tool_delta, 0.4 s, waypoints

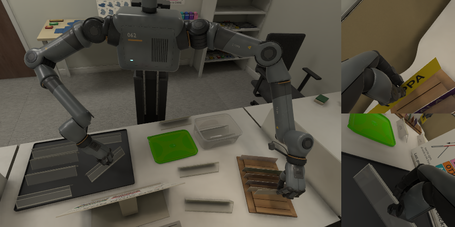R -257 769 485, 0 100 0, 96 0 -26, 15, tips 20 29 124, 25 63 125, 6 58 124, -13 41 61. L 496 702 330, 0 100 -1, 8 1 100, 0, tips 17 -38 124, 24 -51 125, 6 -51 125, -13 -48 121. Base. Camera 814, 5 68 73, 100 -7 0

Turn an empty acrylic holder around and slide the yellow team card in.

R502500503499501430485t496506498i500494498m500500500r500500500 L501499500500500500501t502488496i499507497m500501500r500502499 B500500500
